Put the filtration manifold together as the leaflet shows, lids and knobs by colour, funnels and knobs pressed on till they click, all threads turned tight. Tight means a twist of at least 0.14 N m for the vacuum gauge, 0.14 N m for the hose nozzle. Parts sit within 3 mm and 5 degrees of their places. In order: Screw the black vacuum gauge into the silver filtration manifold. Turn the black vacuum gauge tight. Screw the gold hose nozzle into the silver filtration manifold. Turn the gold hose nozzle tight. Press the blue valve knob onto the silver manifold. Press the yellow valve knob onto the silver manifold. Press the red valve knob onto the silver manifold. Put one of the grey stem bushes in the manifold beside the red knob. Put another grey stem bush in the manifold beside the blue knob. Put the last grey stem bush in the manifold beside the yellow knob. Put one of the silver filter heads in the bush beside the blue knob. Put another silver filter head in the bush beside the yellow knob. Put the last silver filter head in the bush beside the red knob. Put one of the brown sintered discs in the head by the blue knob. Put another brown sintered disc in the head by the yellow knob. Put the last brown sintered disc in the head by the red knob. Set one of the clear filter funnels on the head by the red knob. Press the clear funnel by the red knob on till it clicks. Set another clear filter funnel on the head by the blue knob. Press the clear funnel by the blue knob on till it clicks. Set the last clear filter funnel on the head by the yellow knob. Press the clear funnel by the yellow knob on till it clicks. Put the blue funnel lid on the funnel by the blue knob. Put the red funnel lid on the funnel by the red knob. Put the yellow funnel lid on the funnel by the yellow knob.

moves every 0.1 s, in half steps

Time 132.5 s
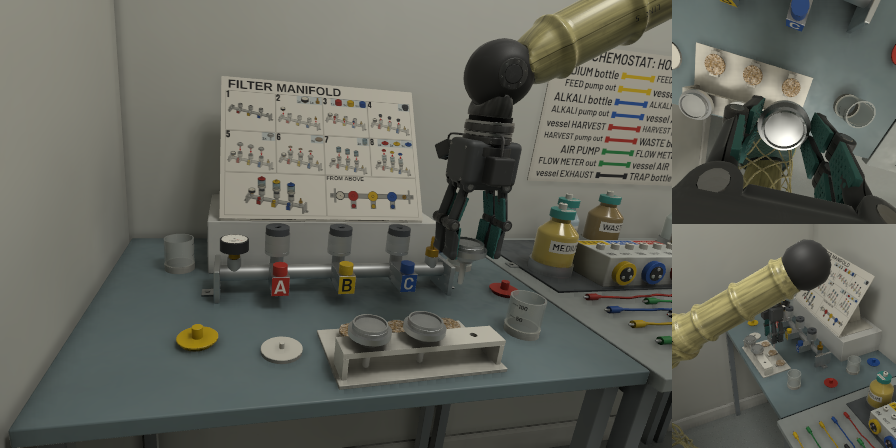C516 R550548398500600499597500525056e656432397

R463458591502502499500
R463460591
R466460592501502502500
R466462592501502502500
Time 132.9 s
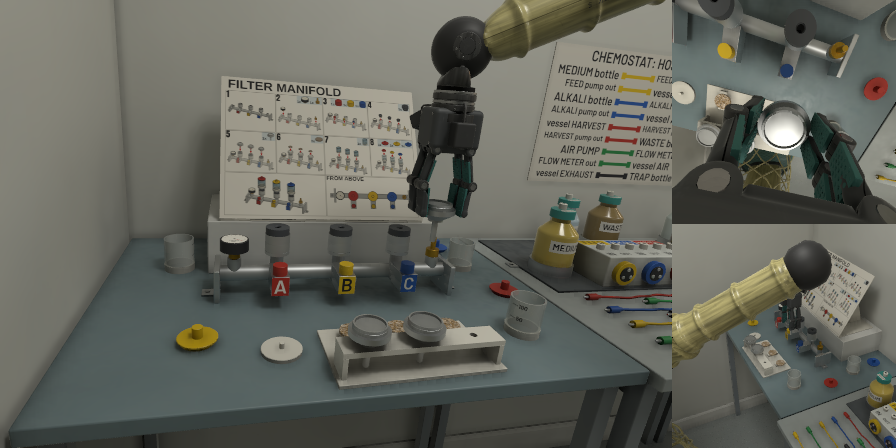C516 R542539418500600499597500524056e652433399

R464462593e465500508
R463466591502502499500
R465482584
R471506575503502500500
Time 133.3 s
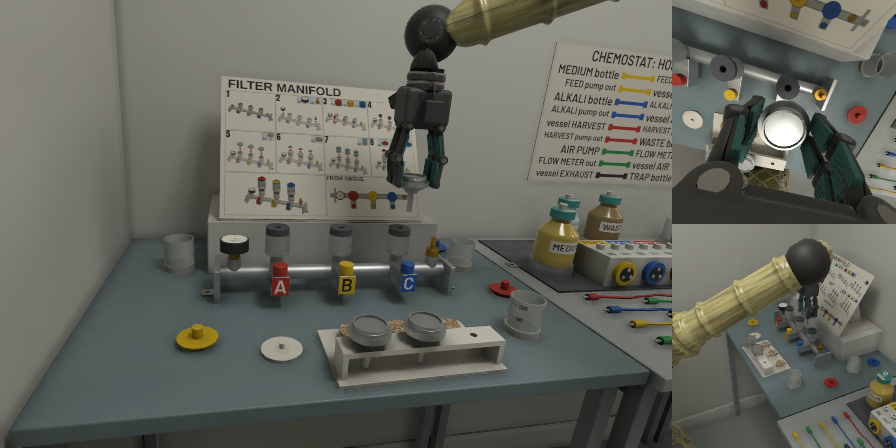C516 R535534438501600499597499523056e644435402

R484530547
R495542517
R500528500
hold
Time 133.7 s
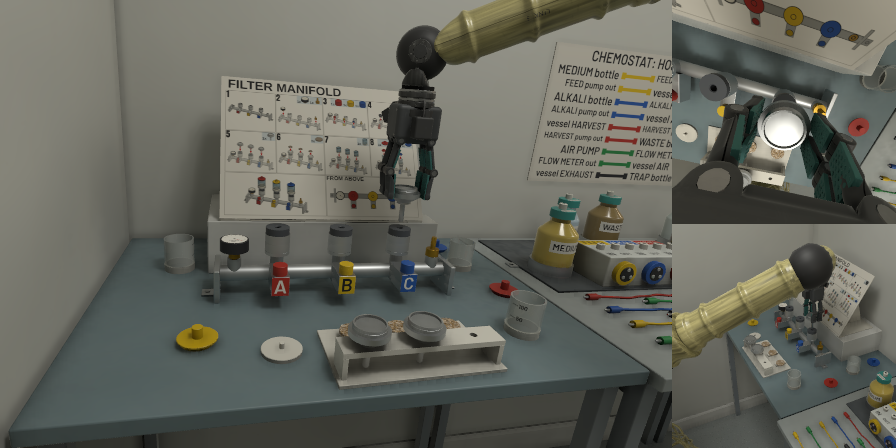C516 R534541442500600500598500522056e640439404

hold
hold
R500506500
R500510500500500503500
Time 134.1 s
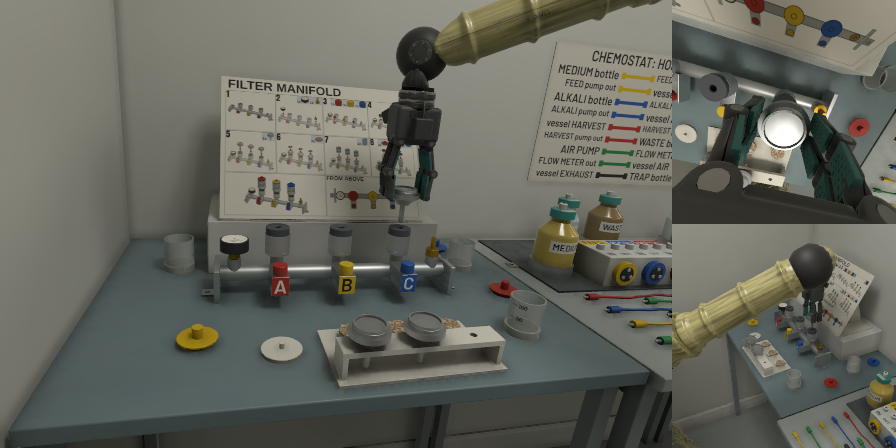C516 R534542442500600500598500522056e640440404

R500510500
R500506500500500500500
R500504500
R499500498
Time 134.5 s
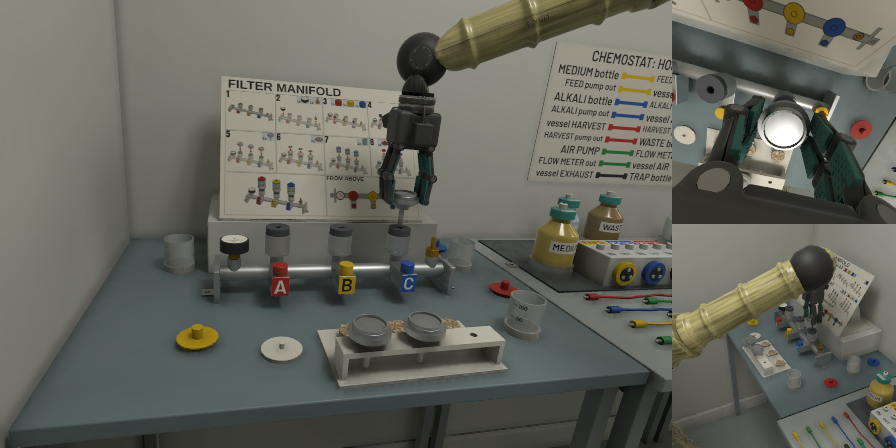C516 R534543442500600500598500522056e640441405

hold
hold
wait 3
R500498497
hold
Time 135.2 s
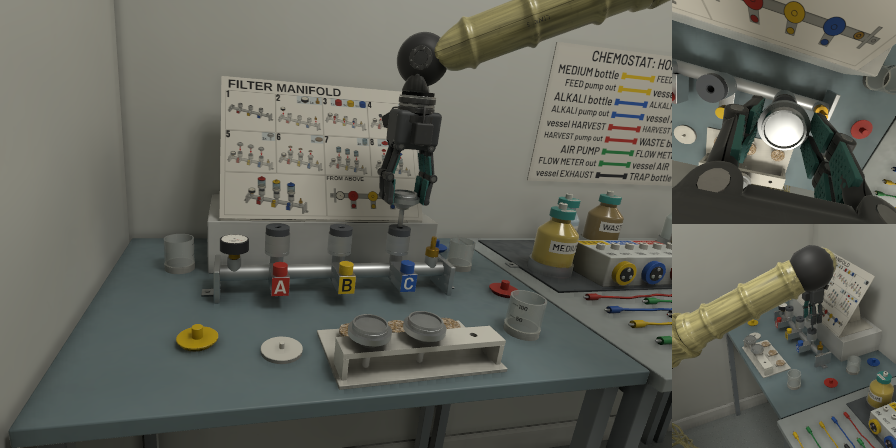C516 R534543442500600500598500522056e640441405

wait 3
R500500500
R501502502
R500506500
R499508498
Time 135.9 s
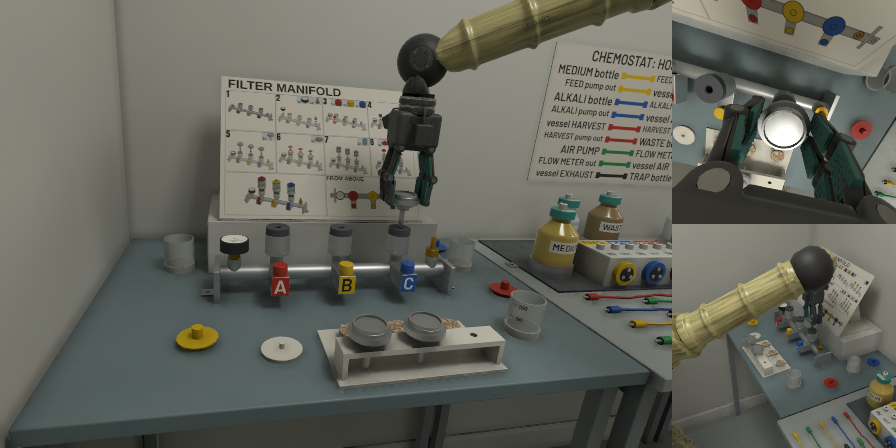C516 R534544442500600500598500522056e640441405

R499510498
R500510500
R500510500
R500510500
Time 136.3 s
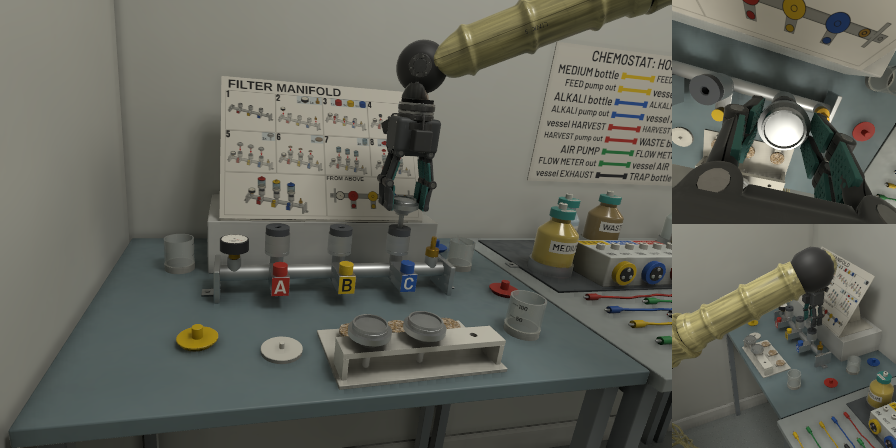C516 R534546442500600500598500522056e640442406

R499510498
R499510498
R499510498
R500510500
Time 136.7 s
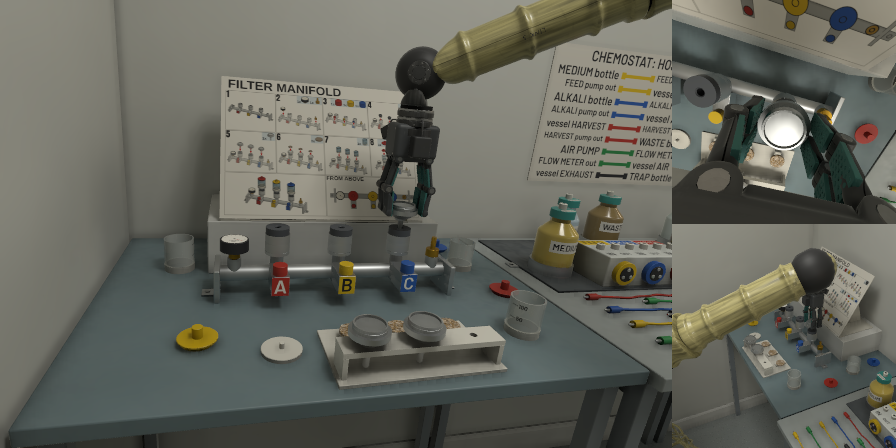C516 R534549442500600500598500522056e639443406

R500510500e494498499
R499510498
R499508498
R499510498
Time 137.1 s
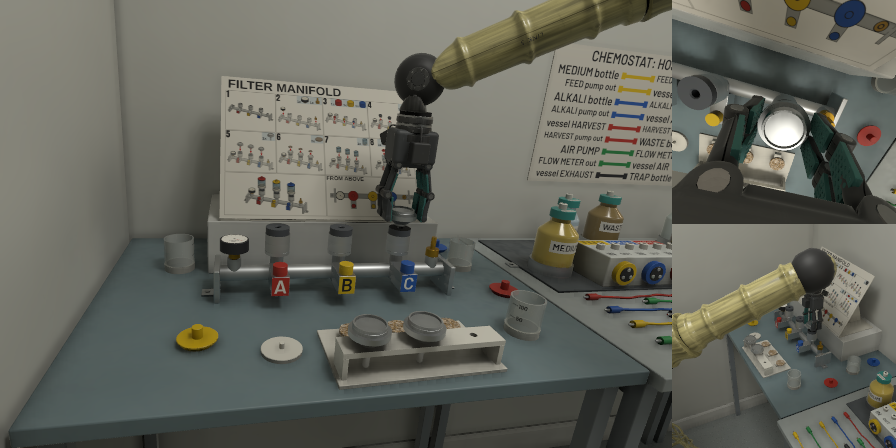C516 R534551442500600500598500522056e638443406

R500508500
R500504500
hold
hold
R500500497500500500510
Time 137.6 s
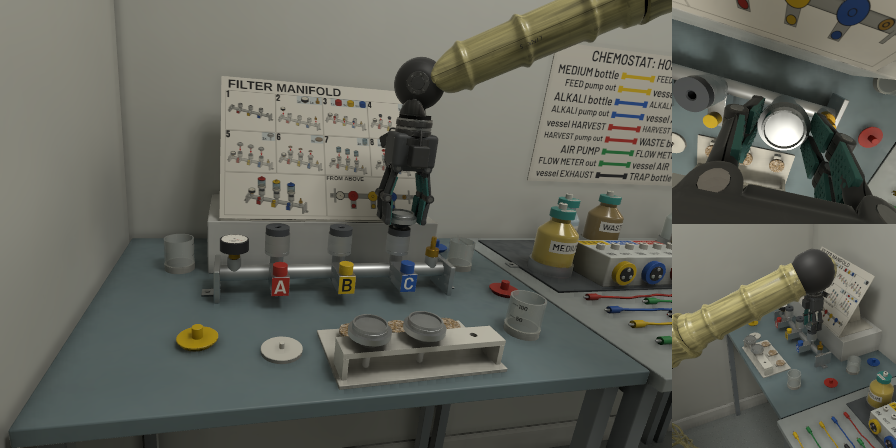C516 R534553442500600500598500522056e638444407

hold
hold
hold
hold
hold
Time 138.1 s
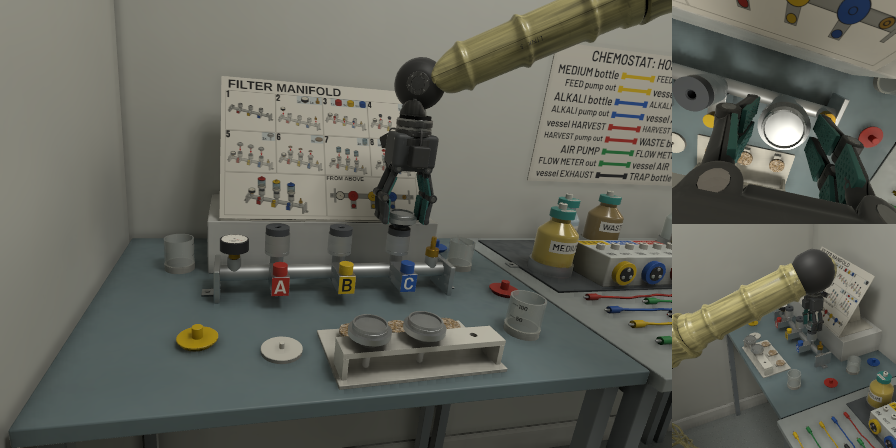C516 R534553442500600500598500522066e638444407

R500478500
R499458493
R500448464500498500500
R500452433
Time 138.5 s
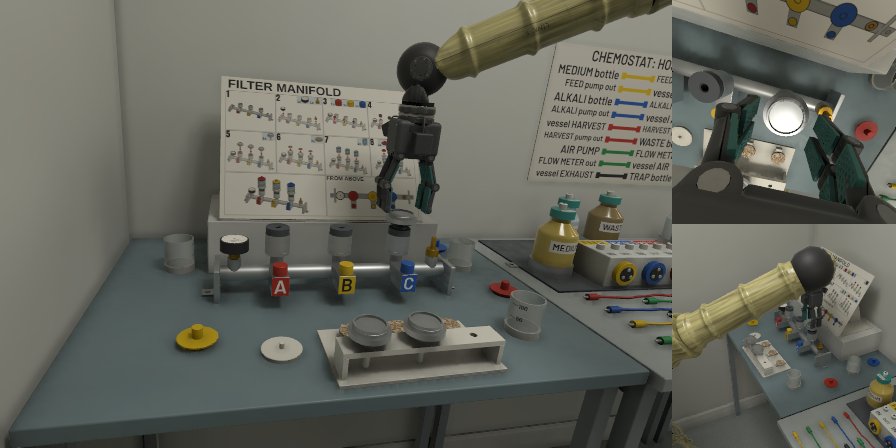C516 R534546439499600500597501523066e640441405

R503470411
R504494399500498500500e509468480
R503510395
R503516395499498498500
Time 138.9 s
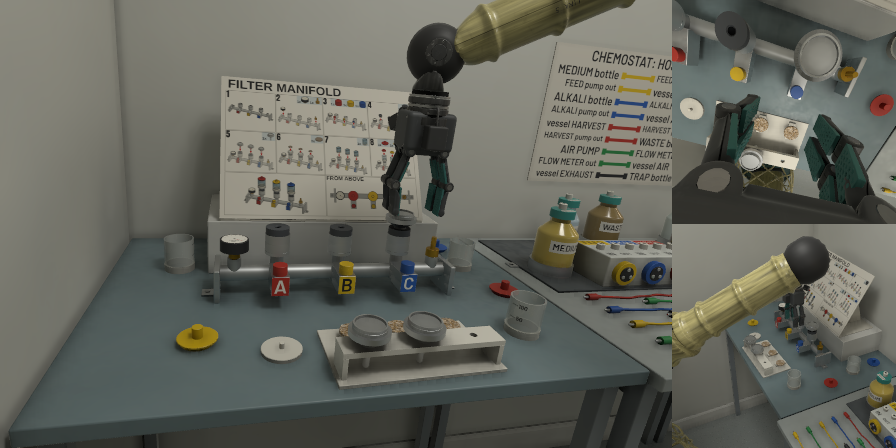C516 R534543418499600501597500524066e643433400

R504524397499498498500
R503528398
R503532398497498500500
R504536402e469486494
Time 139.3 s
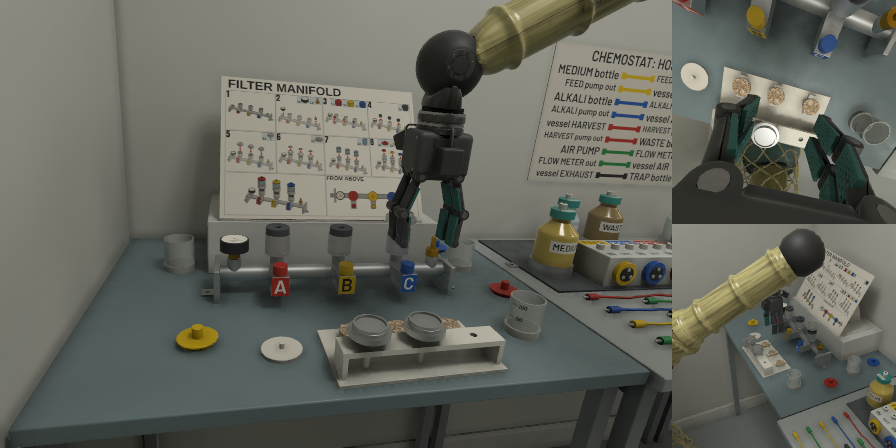C516 R535549396500600501597500525066e639430398

R503546408
R502554419
R501556450500498500500
R501546482
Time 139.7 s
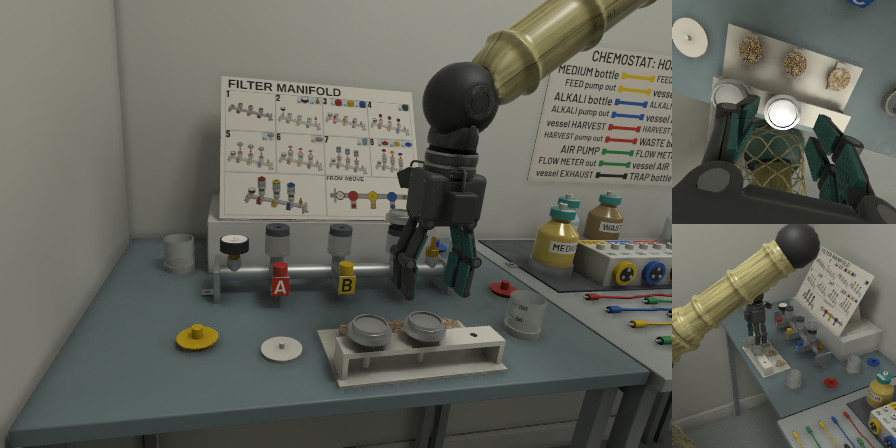C516 R536560380500600501597500526066e630429398

R501526494
hold
R500500500
hold
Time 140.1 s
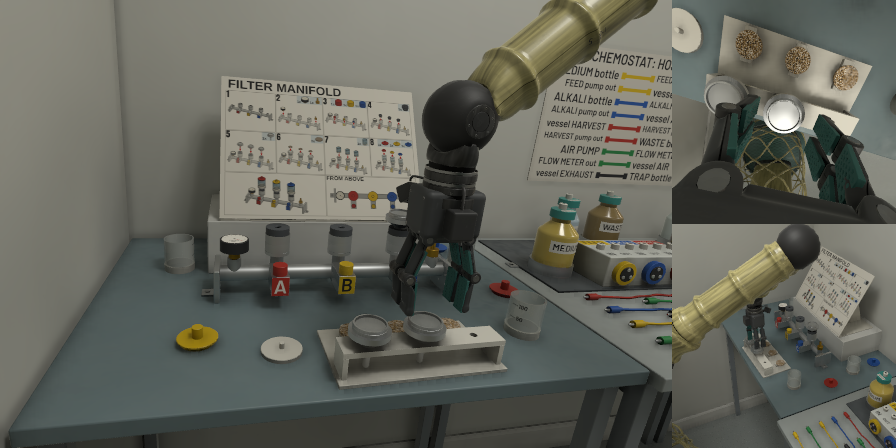C516 R536563379500600500596500526066e628430399

R498500501
hold
hold
R498500501
hold
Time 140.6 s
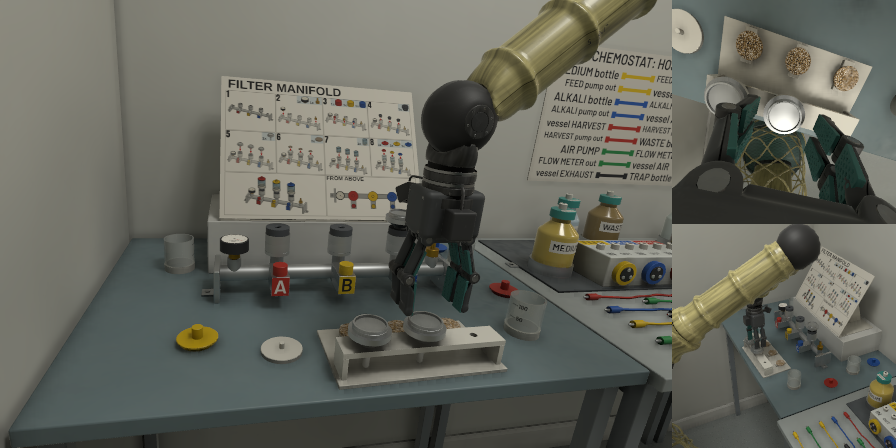C516 R536563379500600500596500526066e628430399

hold
hold
R500512497
R502528496
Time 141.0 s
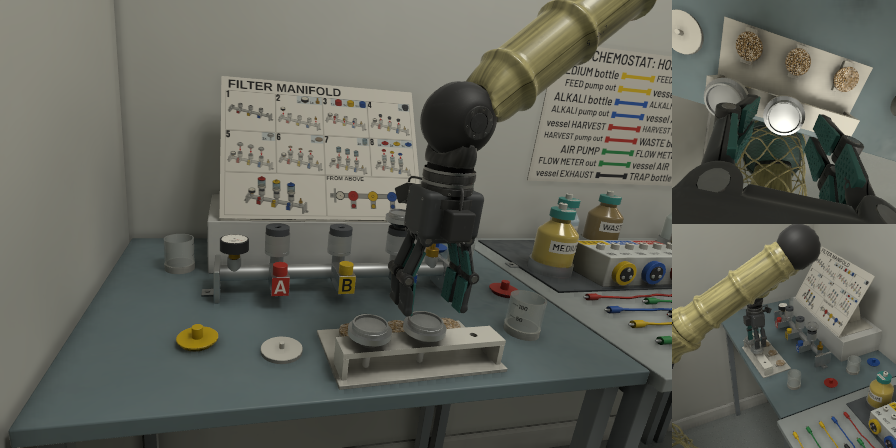C516 R536564379500600500596500526066e627431400

R500536497
R499534498
R500526500
R502516499
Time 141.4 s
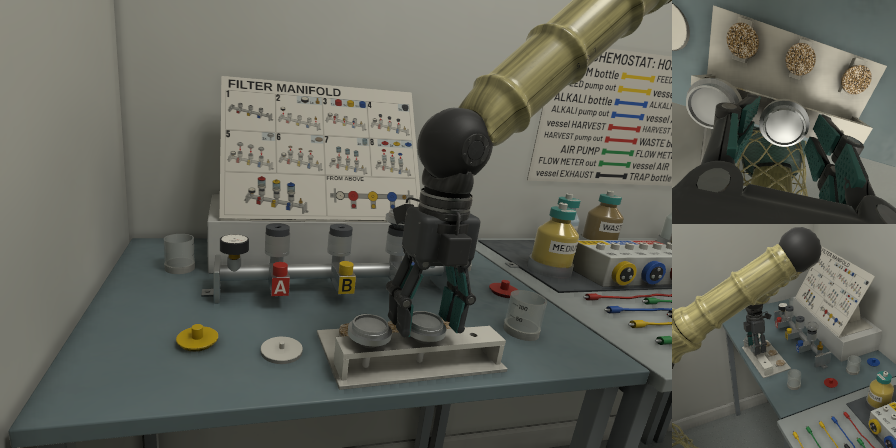C516 R536572379500600500597500526066e624434402

R500508497
hold
hold
R500500500500500500485
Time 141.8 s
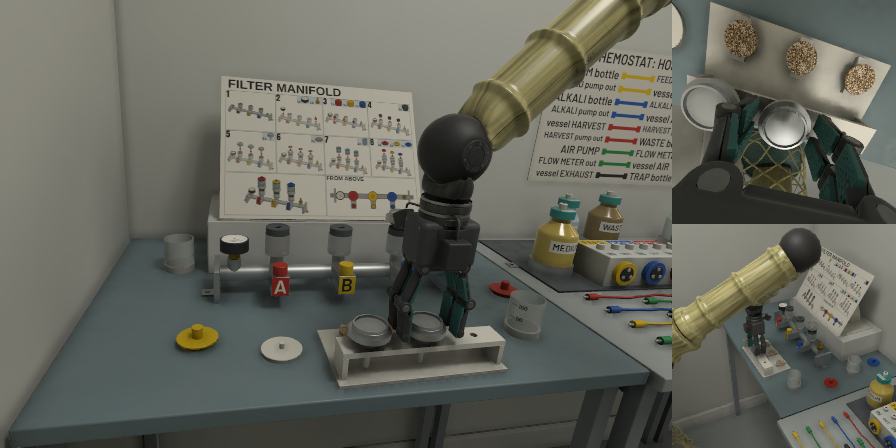C516 R536573379500600500596500526066e623434402

hold
hold
hold
hold
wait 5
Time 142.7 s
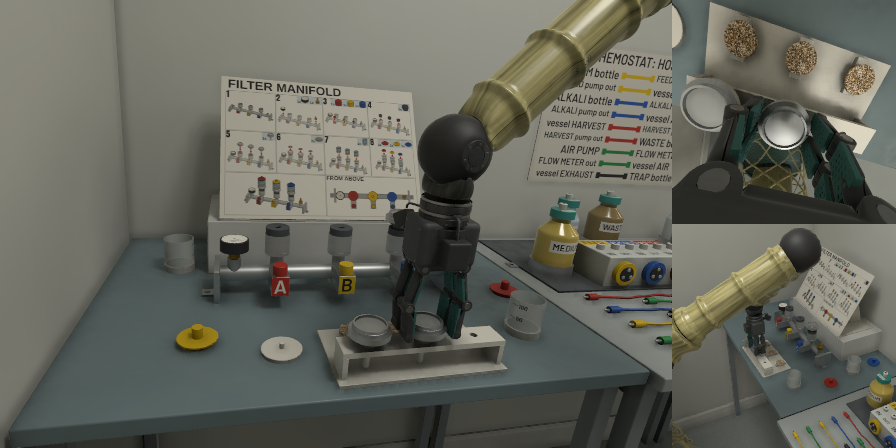C516 R536573379500600500596500526056e623435402

R500484497
R500462497
R500434500e533468481
R495414507e542462476
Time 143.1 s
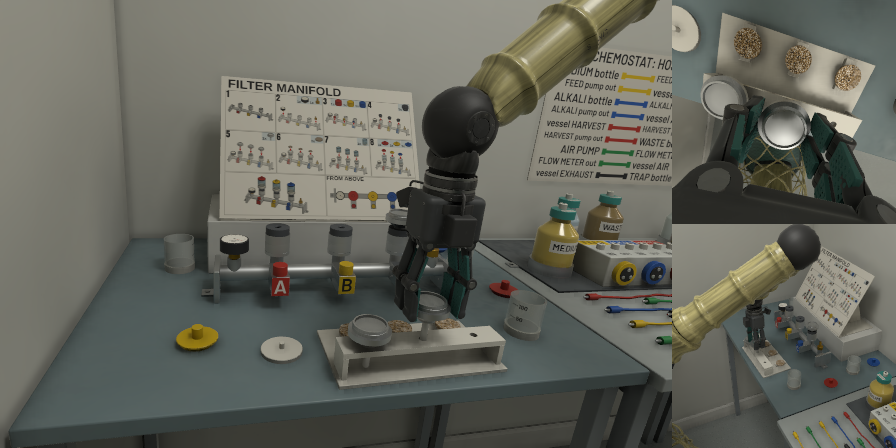C516 R536562379500600500596500526056e627431400

R481414533500502500500e537476483
R468428562e522494495
R457446581499502498500e505504503
R452456587e491510508
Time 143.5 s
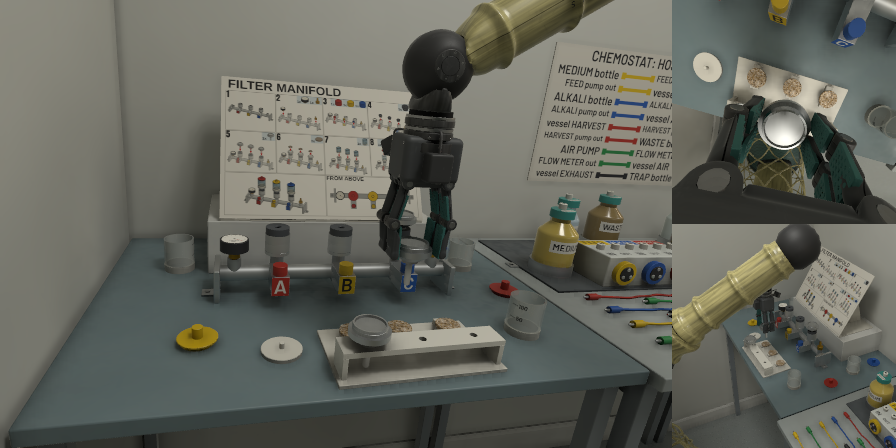C516 R528548393500600499597500525056e633428398

R451460589500502500500e483512508
R451460589501502502500e478512508
R452462590501502502500e475512507
R452462590503502500500
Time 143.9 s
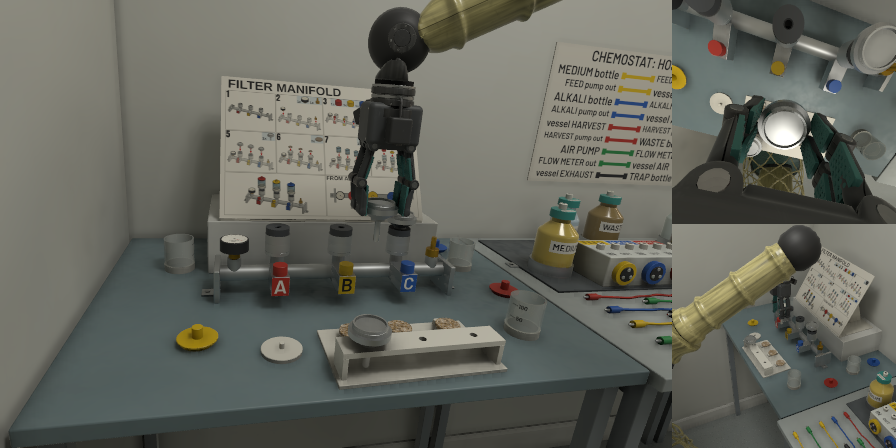C516 R518539413500600499597500524056e628431400

R452462590503502500500
R451466589
R454482586501502502500
R459504577
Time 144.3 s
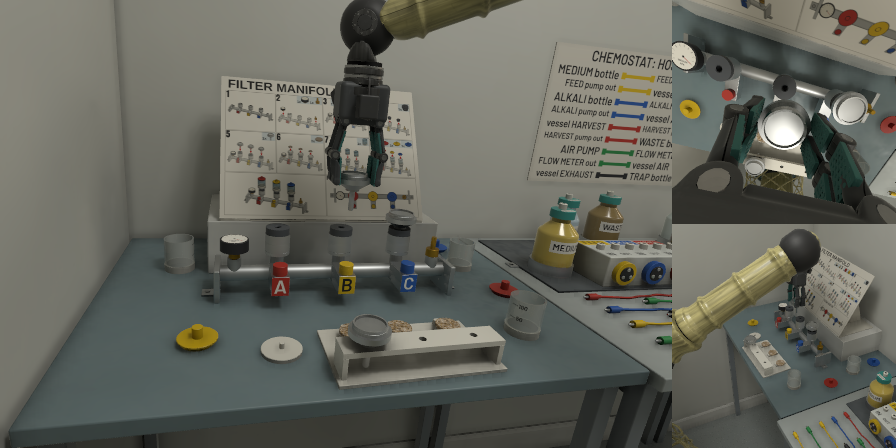C516 R508534432500600499597500522056e620436402

R474528547e465524510
R490542516
R499530498
hold
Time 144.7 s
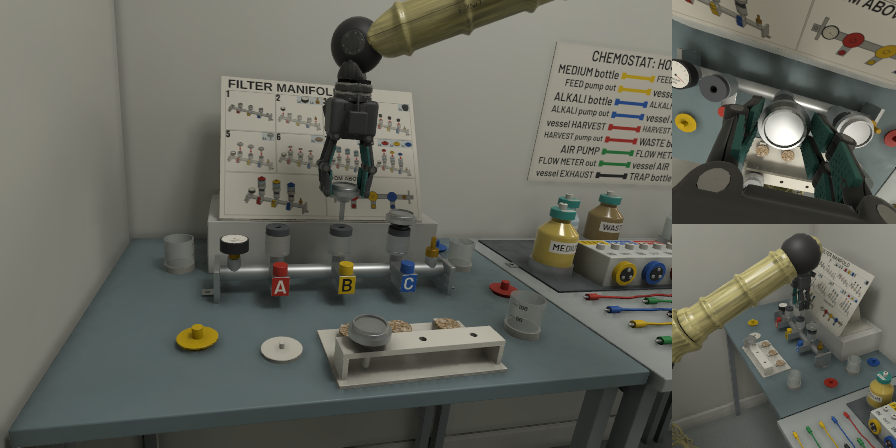C516 R506540436500600500597500522056e615440405

hold
hold
R500506497
R501510494502500499500
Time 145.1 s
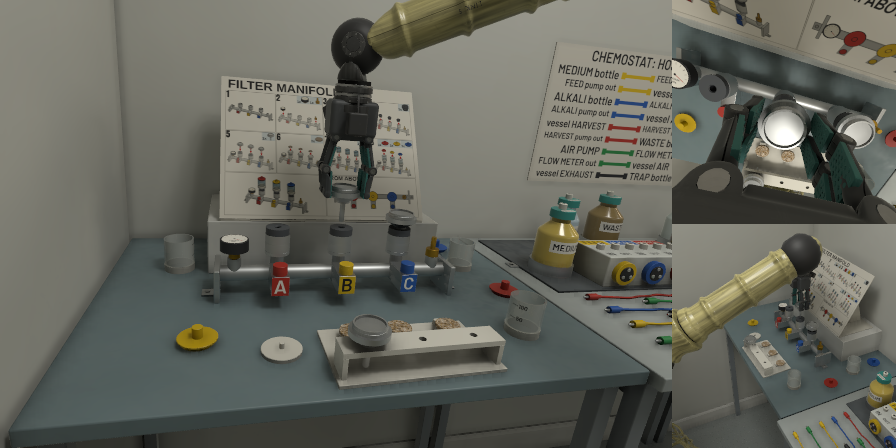C516 R506541436500600500597500522056e615441405

R502512496
R500508497
R500504500
hold
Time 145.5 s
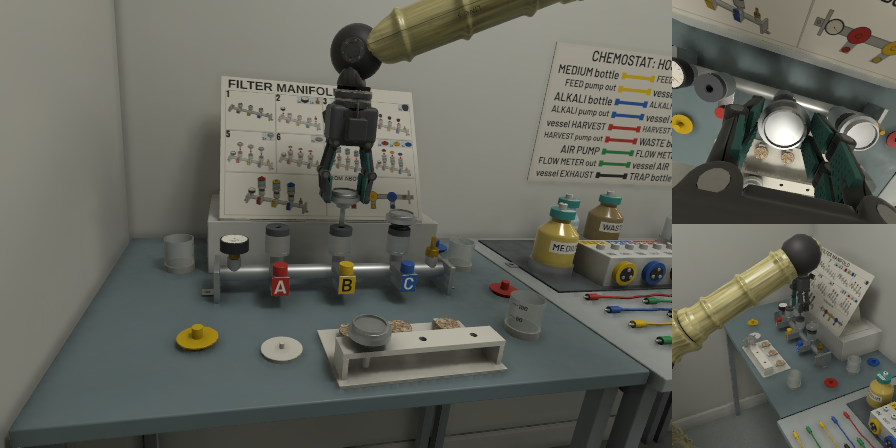C516 R506543435500600500597500522056e614441405

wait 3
R500500497
R500504497
R500506500
R500508500
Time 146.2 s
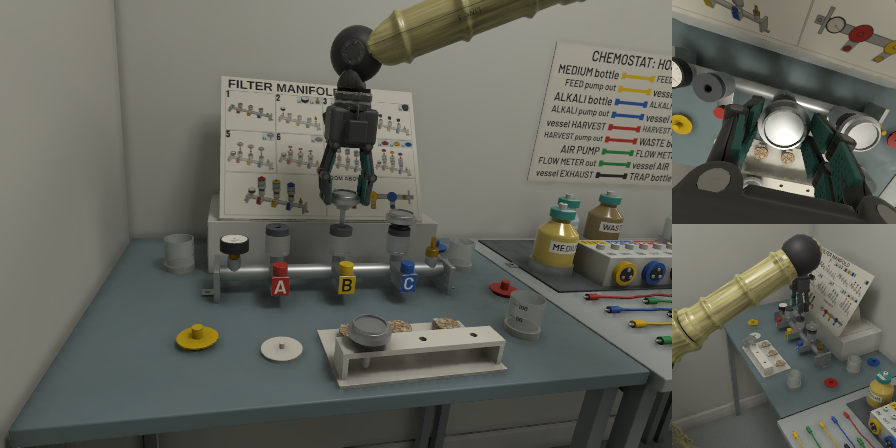C516 R506544435500600500597500522056e614441405

R499510498
R499510498
R500510500
R500510500
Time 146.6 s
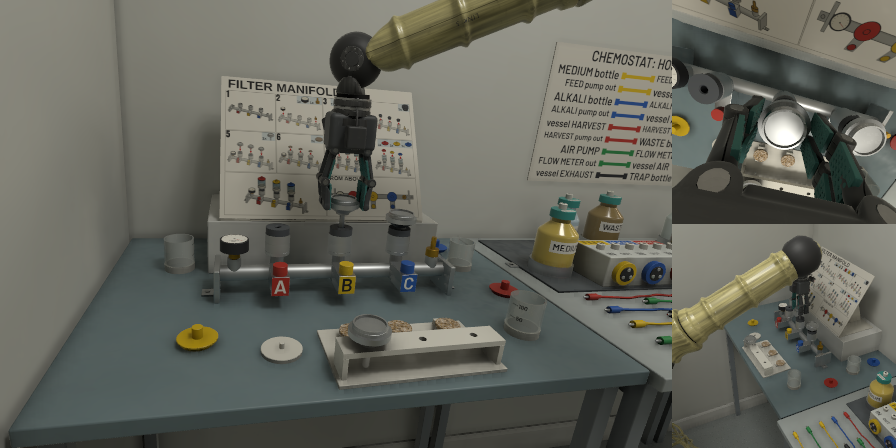C516 R506547435500600500597500522056e614443405

R500510500
R499510498
R499510498
R499510498
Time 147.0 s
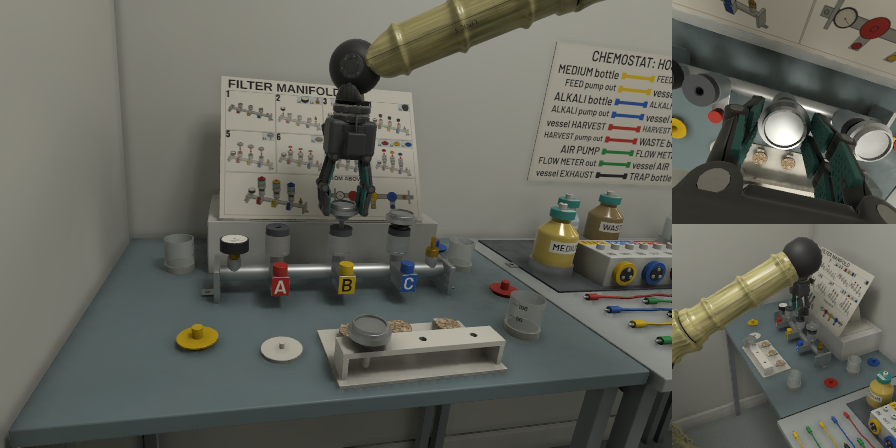C516 R506549435500600500597500522056e613444406

R500510500
R502510499
R502510499
R499510498
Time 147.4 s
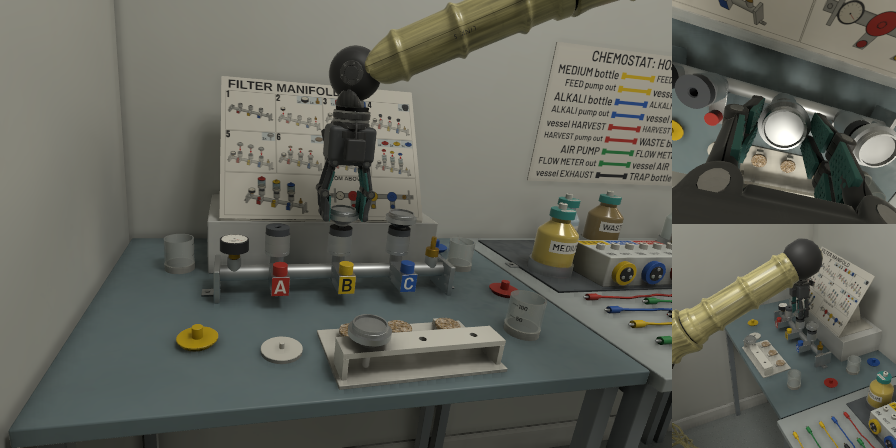C516 R506552435500600500597500522056e613445407

R499508498
hold
hold
R500500500500500500510
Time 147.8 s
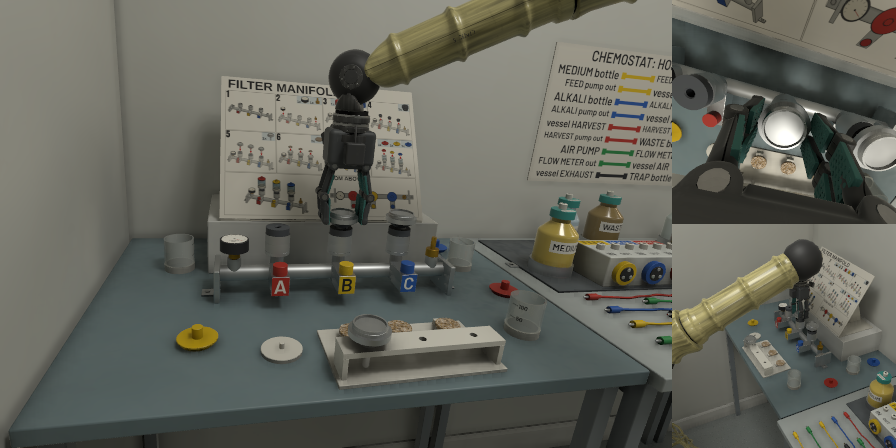C516 R506553435500600500597500522056e613445407

hold
hold
hold
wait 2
R499478498
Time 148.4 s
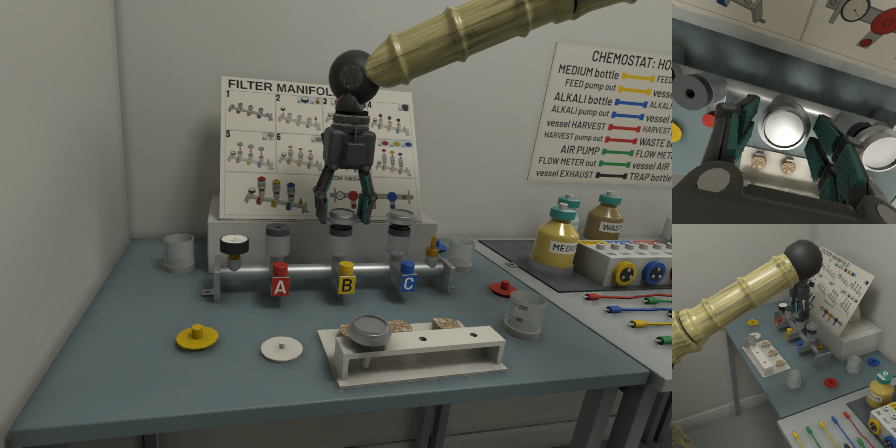C516 R506553435500600500597500522066e613446407

R499458493e506476488
R506448467e513462482
R511454434499498498500
R514470412
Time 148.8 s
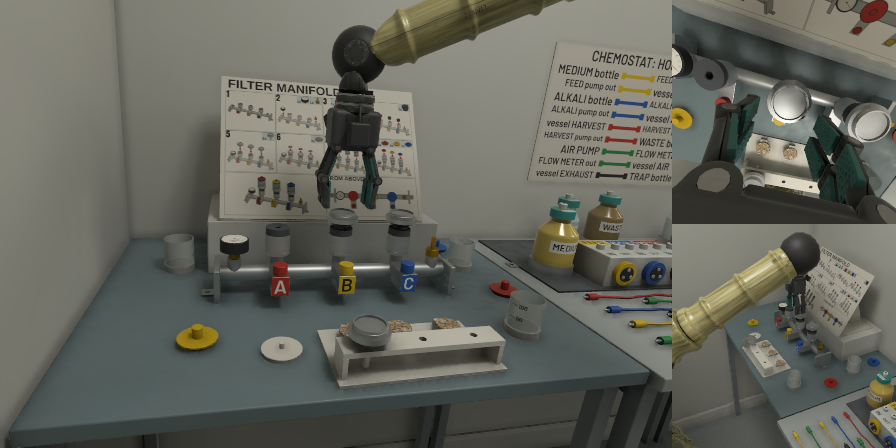C516 R507543428500600500597500523066e616439403

R516492402500498500500
R518510398e512468483
R518518398e503472485
R517524399499498498500e497478487
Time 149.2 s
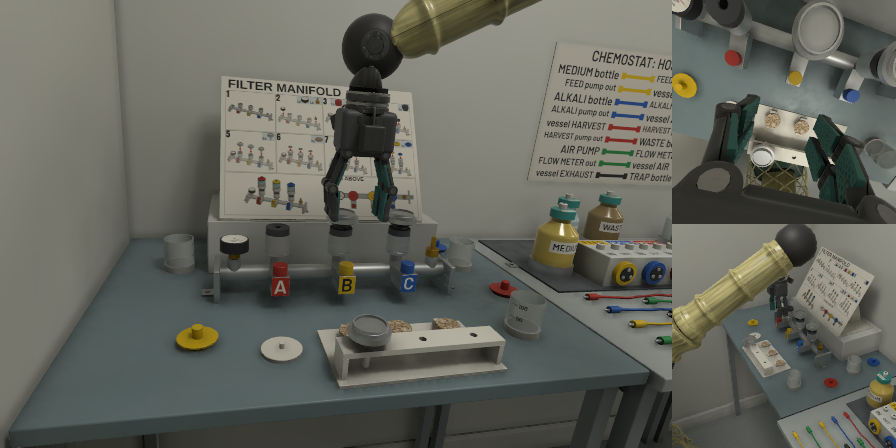C516 R511544406500600501597500524066e618431400

R517528399497496500500e490484488
R515532401
R515536403
R515546411
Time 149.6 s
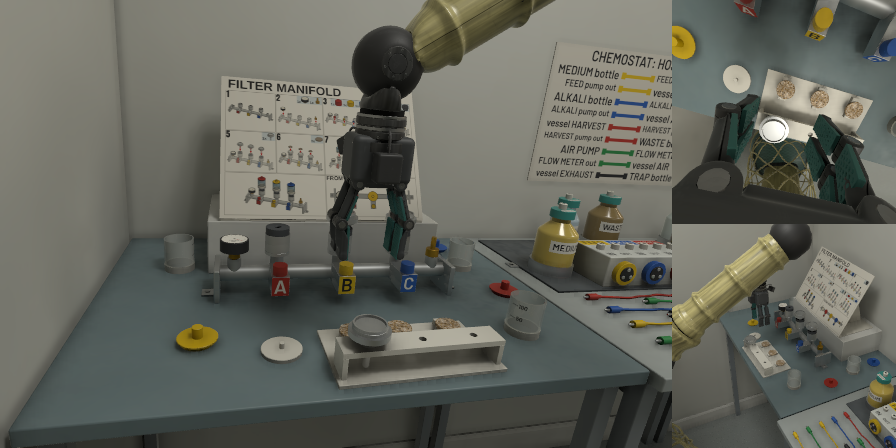C516 R514551385500600500597500525066e615428397

R513554423
R508554453
R504546479e471510503
R501526494
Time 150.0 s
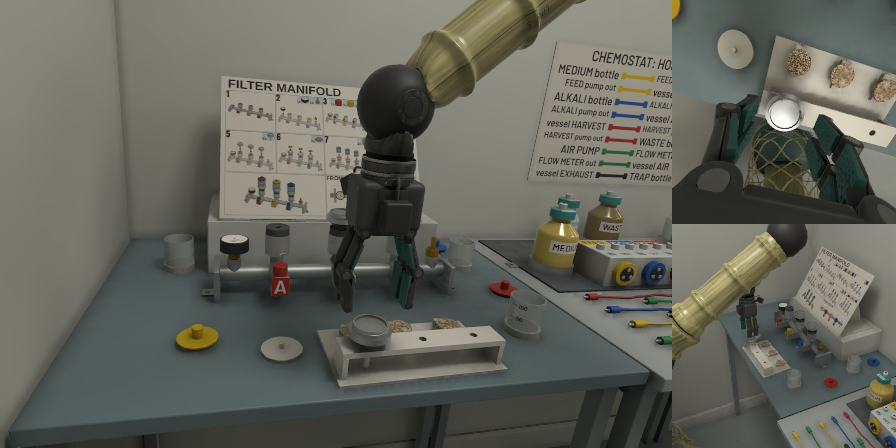C516 R516562373500600500597500525066e608429396

R500508500
R500500500
hold
R500502500
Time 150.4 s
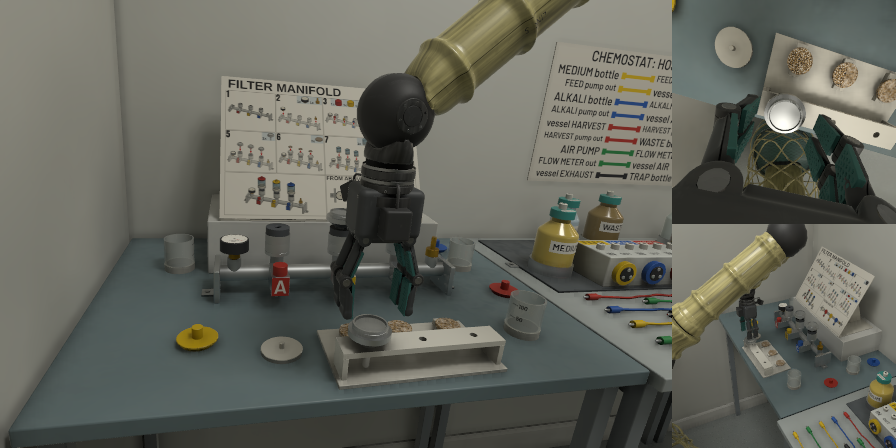C516 R516563373500600500597500525066e607429396

R500514500500498500500
R500528500
R500534500
R500534500
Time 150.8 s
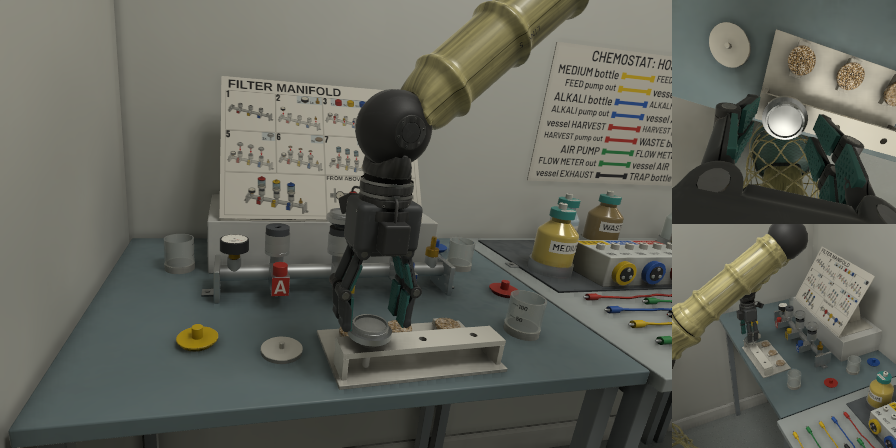C516 R516568373500600500597500526066e605432398

R500526500
R500518500
R500510500
hold
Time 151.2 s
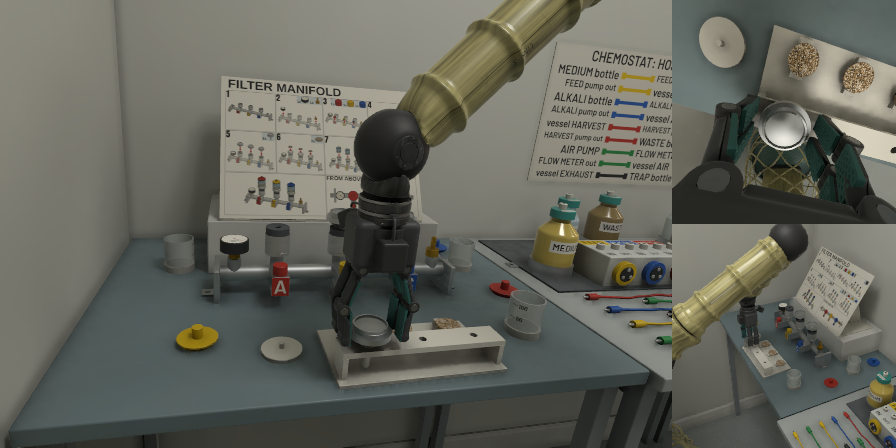C516 R516573374500600500596500526066e602434399

hold
R500498500500500500485
hold
hold
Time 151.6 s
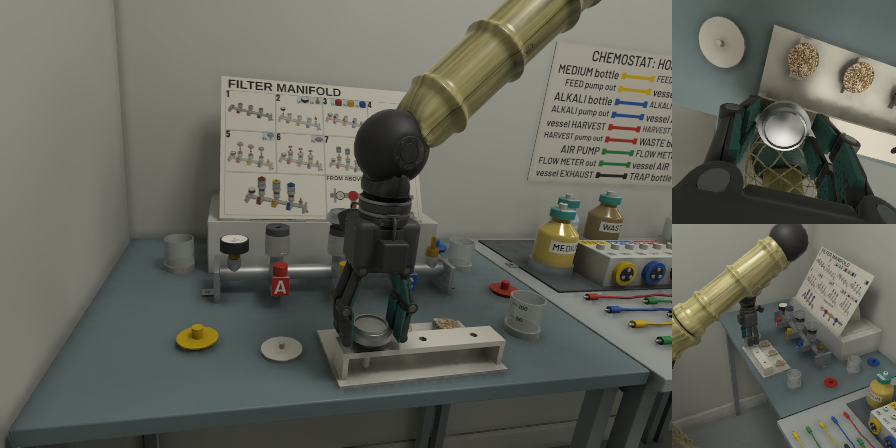C516 R516573374500600500596500526056e603434399

hold
hold
hold
R499484498
R499466498
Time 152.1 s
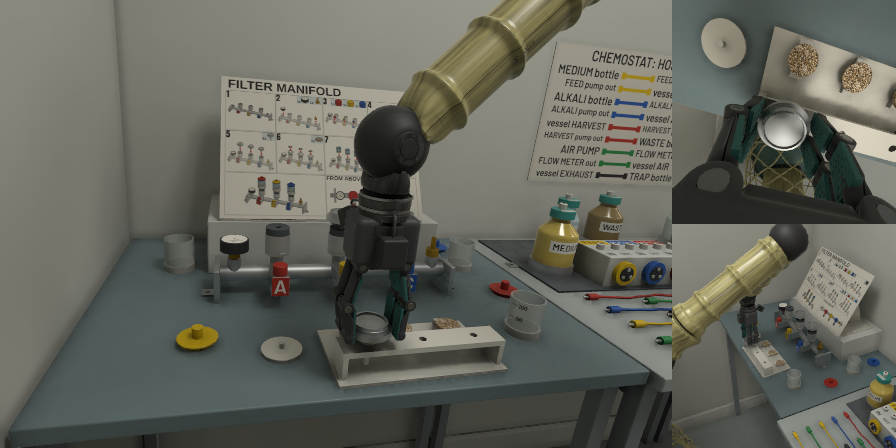C516 R516571374500600500597500526056e603434399

R500442500
R498426501e535464482
R483420521
R467426542500502500500
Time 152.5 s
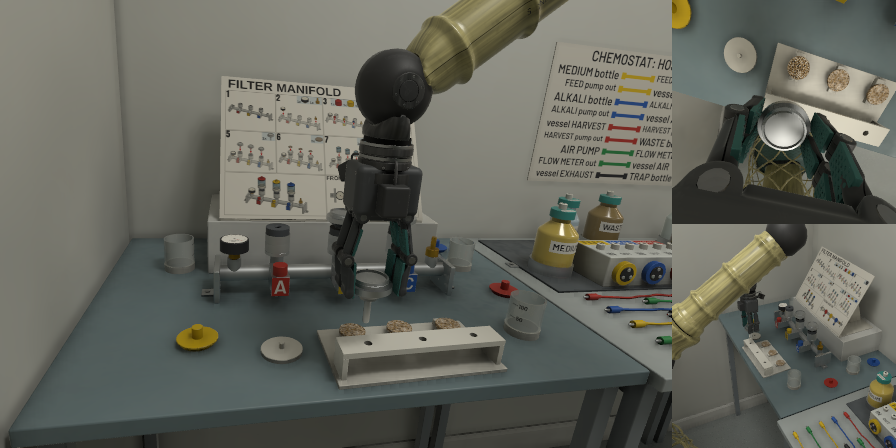C516 R514555377500600500597500526056e610427396

R456442564
R449458574
R446464577
R443464576503502500500e474512503
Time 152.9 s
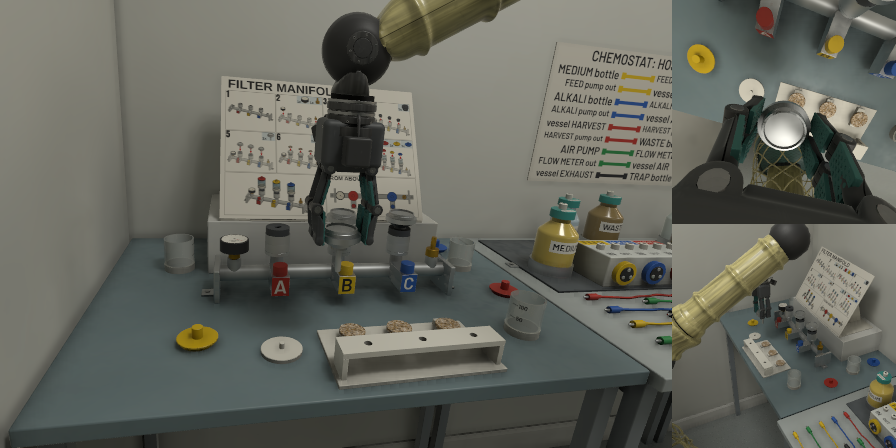C516 R503545393500600499597500525056e610430398

R445466575e470510501
R445466575501502502500e468514502
R445466578501502502500
R445466578
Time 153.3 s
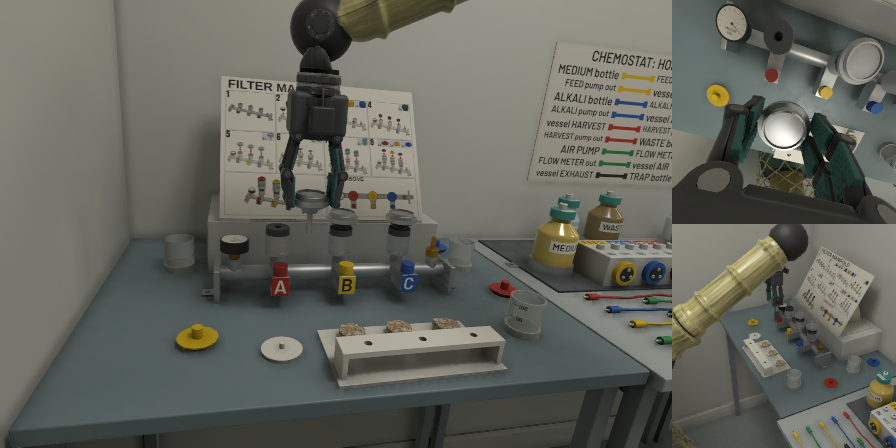C516 R491538410500600499597500524056e603434398

R445466578503502500500
R445472575
R448490570501502502500e450528502
R458514559
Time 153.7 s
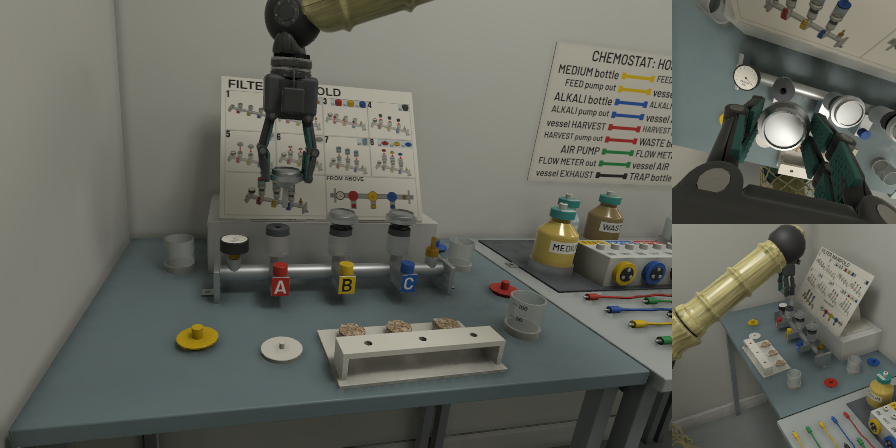C516 R479534426500600499597500522056e593440399

R475532536
R492540512
R500526500
hold
